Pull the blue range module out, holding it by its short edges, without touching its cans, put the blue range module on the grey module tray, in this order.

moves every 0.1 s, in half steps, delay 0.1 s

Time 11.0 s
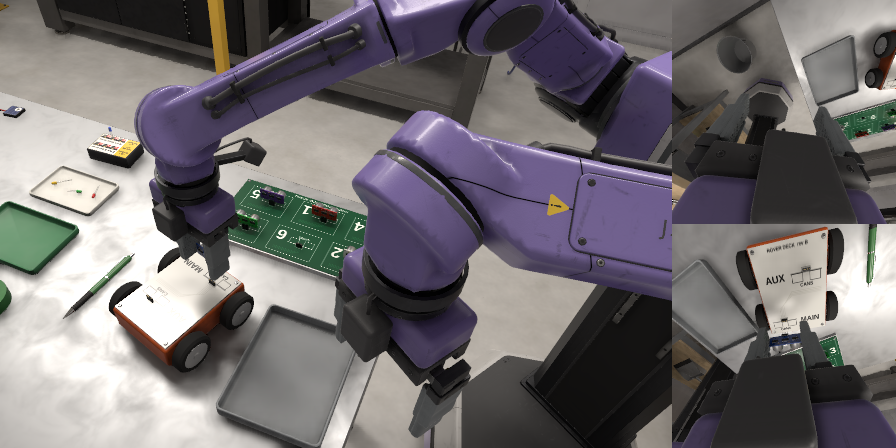C546 R466630362500600500420500560044e542544378 L518601307500600500443500582094e601551292

hold
hold
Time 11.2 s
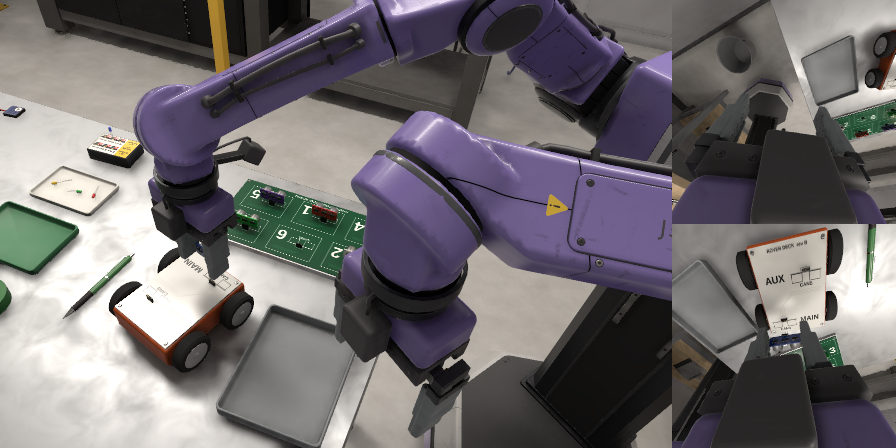C546 R465630362500600500420500560044e542544378 L518601307500600500443500582094e601551292

R513492489496500501500
R527486474491500505500
R552484449483500512500e560450484
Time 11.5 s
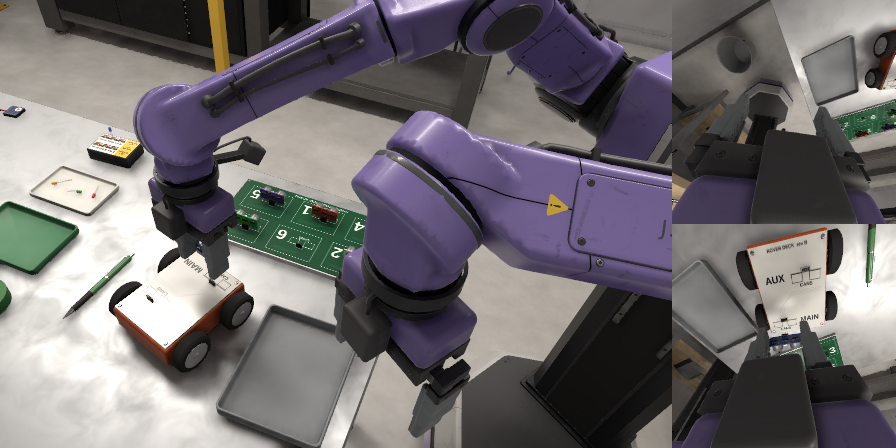C546 R467630361499600499420500561044e544543377 L518601307500600500443500582094e601551292

R574490426475500519500e580438481
R593504412469500525500e592434484
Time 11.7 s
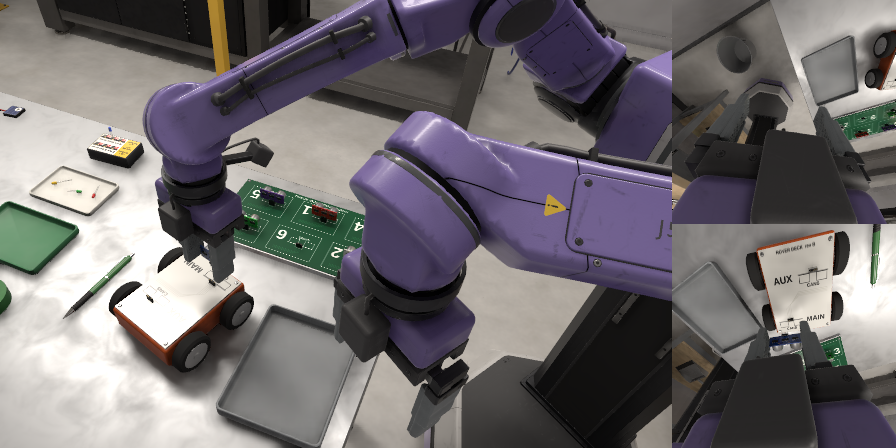C546 R470629357496600495420500560044e549538376 L518601307500600500443500582094e601551292

R601522405465500527500e587440494
R599546407463500527500e564452508
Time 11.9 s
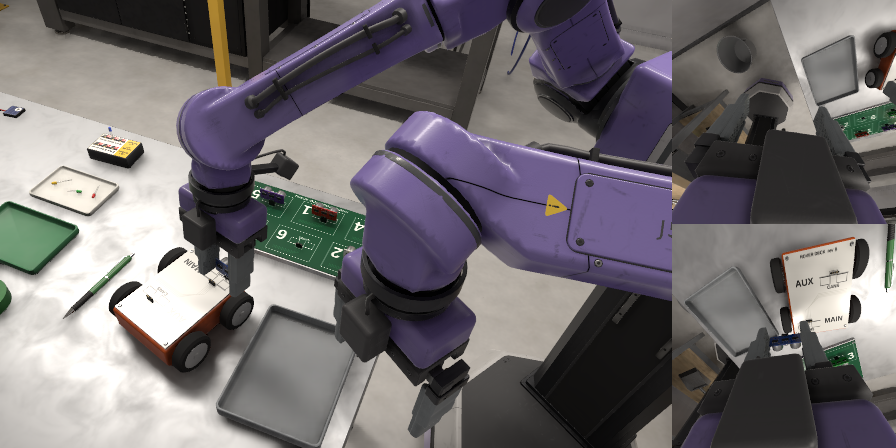C546 R477629350489598486420500560044e556533375 L518601307500600500443500582094e601551292

R591566412463500527500
R574578431467500526500
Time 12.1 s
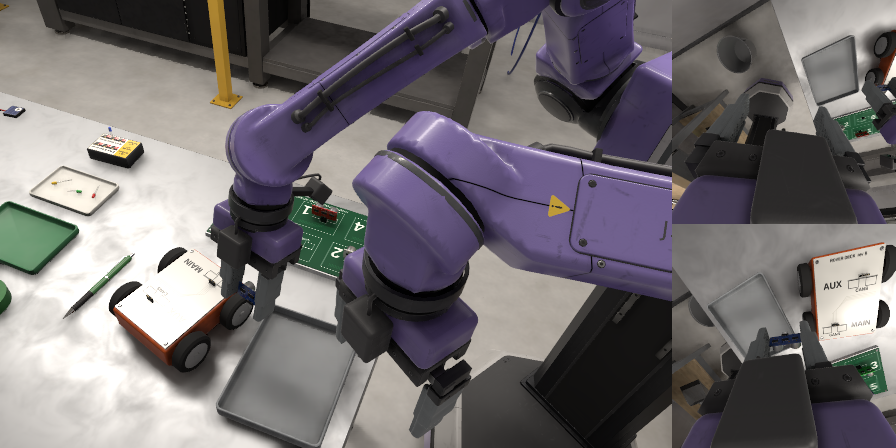C546 R487634341481594474420500560044e560530376 L518601307500600500443500582094e601552292

R553580450472500522500
R532568470479500518500
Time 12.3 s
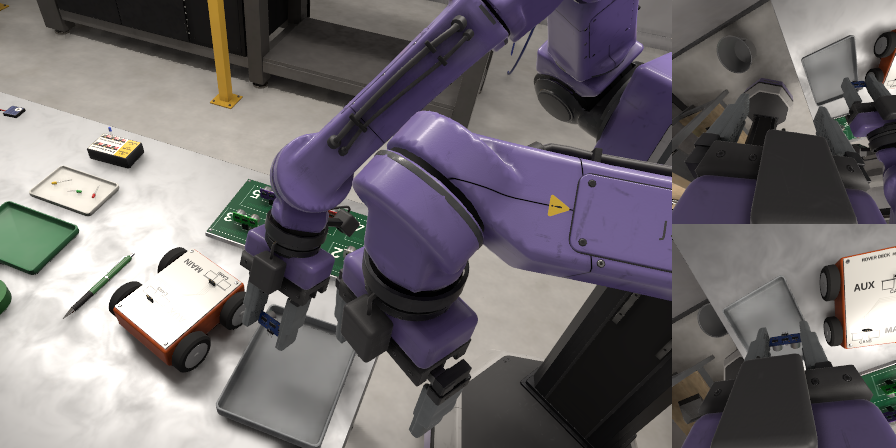C546 R491639337476591467420500560044e557529380 L518601307500600500443500582094e601551292

R516554484
R506532494492500507500
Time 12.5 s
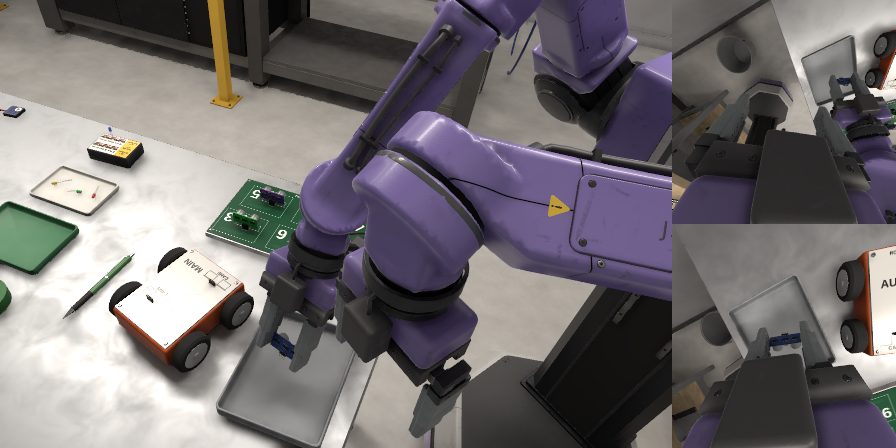C546 R493645335472588462420500560044e550531386 L518601307500600500443500582094e601551292

hold
R502506499
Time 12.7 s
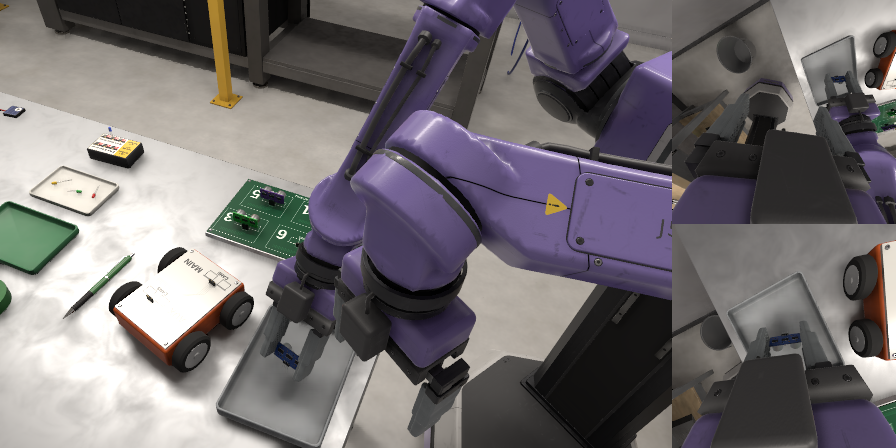C546 R494647334470587461420500560044e547532390 L518601308500600500443500582094e601551292

hold
hold
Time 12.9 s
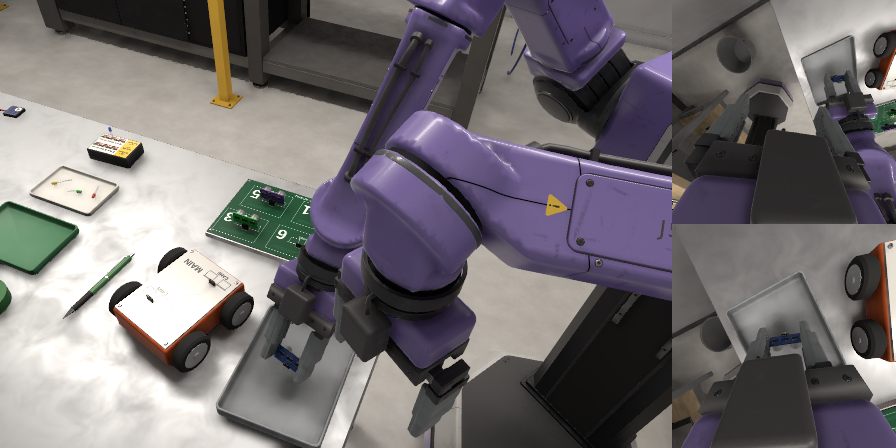C546 R494648334470587460420500560044e546532390 L518601307500600500443500582094e601551292

hold
hold
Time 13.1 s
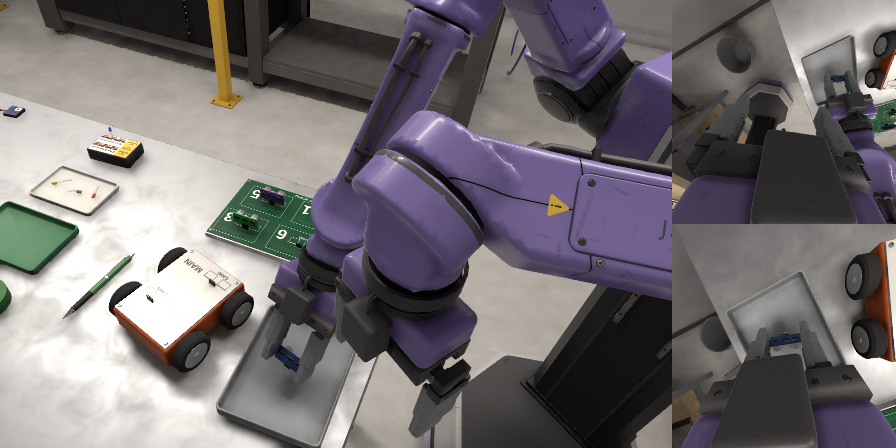C546 R494648334470587460420500560044e546532391 L518601307500600500443500582094e601551292

R500504500
R500510500
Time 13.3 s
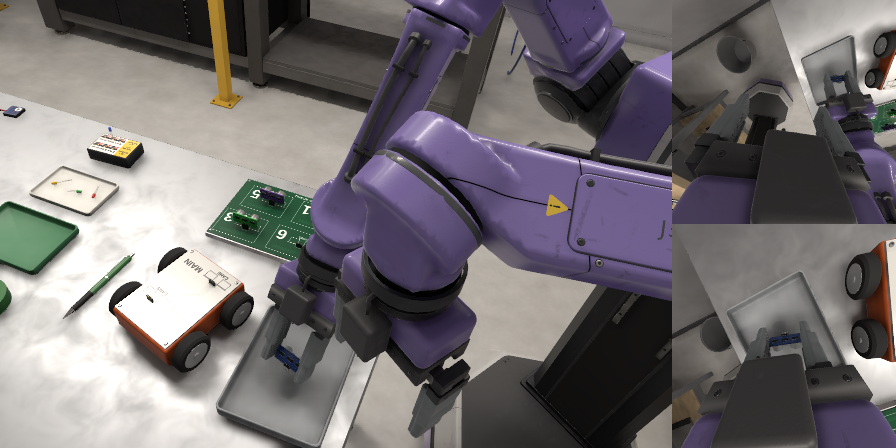C546 R494648334470587460420500560044e546532391 L518601307500600500443500582094e601551292

R500514500
R500516500
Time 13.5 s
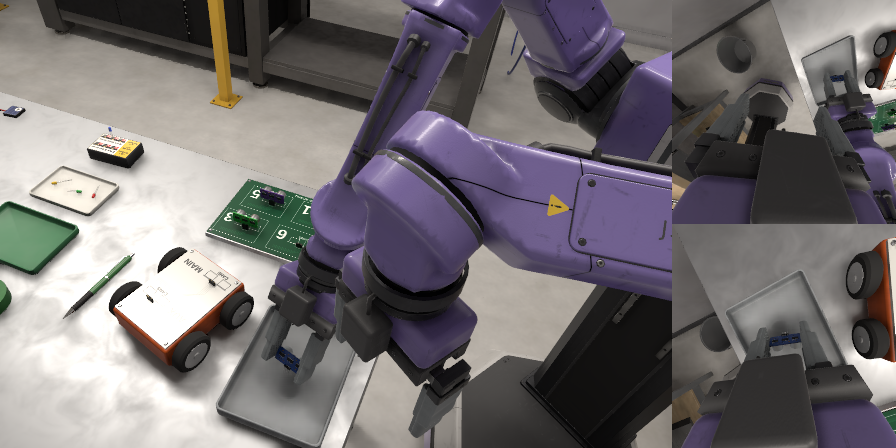C546 R494649334470587460420500560044e545533391 L518601307500600500443500582094e601551292

R500514500
R502514499
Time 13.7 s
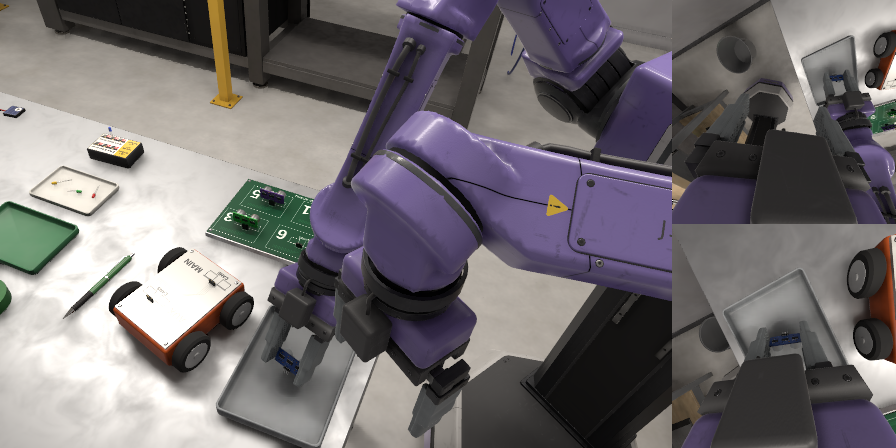C546 R494650334470587460420500560044e544534391 L518601307500600500443500582094e601551292

R500514500
R500514500
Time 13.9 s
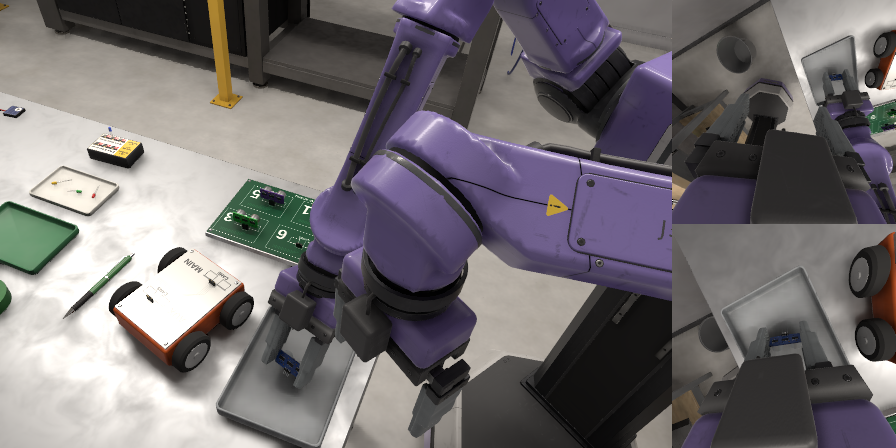C546 R494651334470587460420500560044e543535392 L518601307500600500443500582094e601551292

R500514500
R500512500
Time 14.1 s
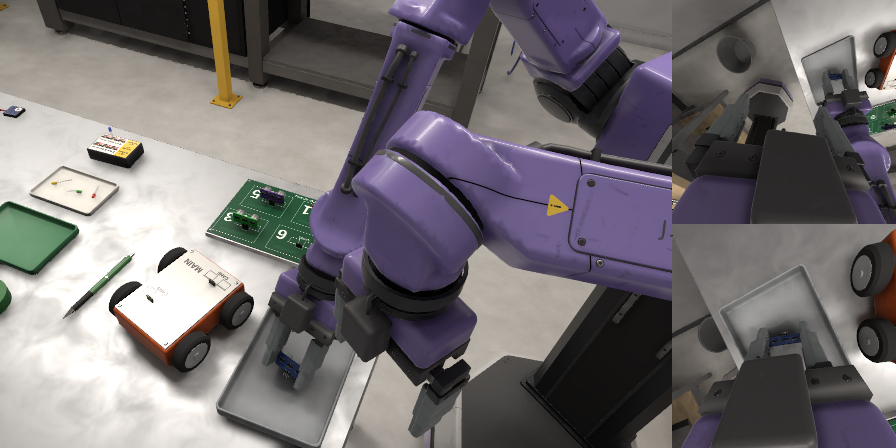C546 R494653334470587460420500560044e542536392 L518601307500600500443500582094e601551292

R500510500
hold
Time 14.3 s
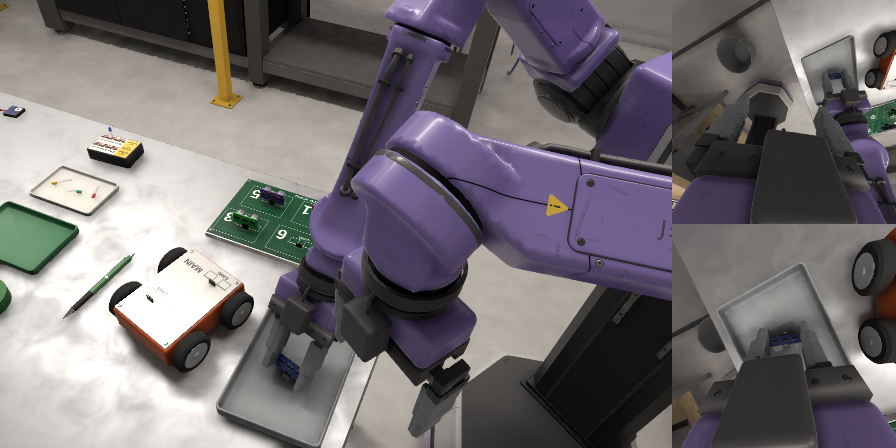C546 R494653334470587460420500560044e541537393 L518601307500600500443500582094e601551292

hold
hold
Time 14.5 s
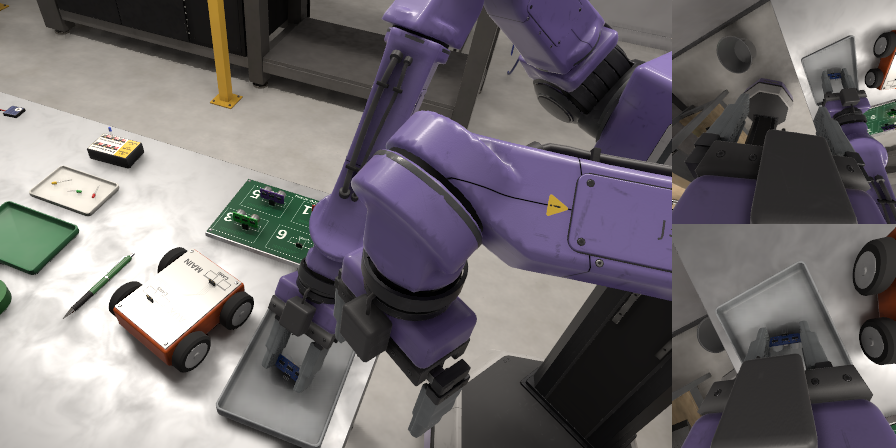C546 R494654334470587460420500560044e541537393 L518601307500600500443500582094e601551292

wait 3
R501502497
hold
R500500500
R500500500
hold
hold
